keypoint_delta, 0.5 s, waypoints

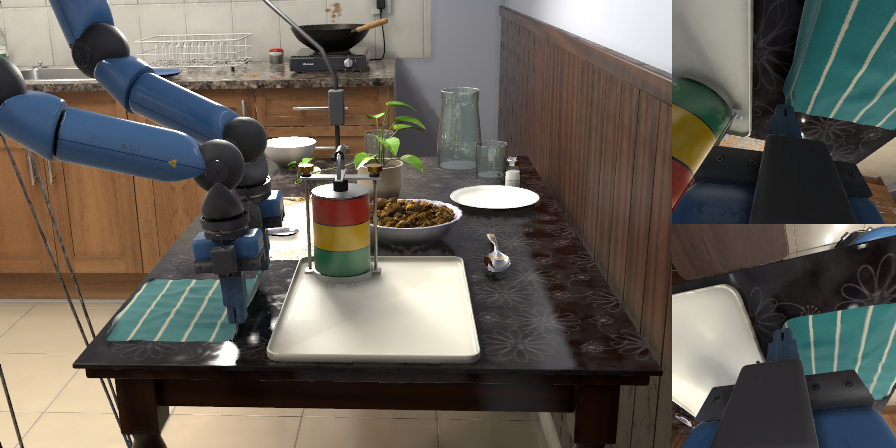R -160 483 1134, 6 100 0, -99 6 8, 2. L -143 482 1357, 6 99 14, -100 5 7, 2. Base. Camera 525, -1 29 96, 100 3 0

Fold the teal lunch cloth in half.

R479481502511499498520500497 L479482502520500498511498499 B500500500
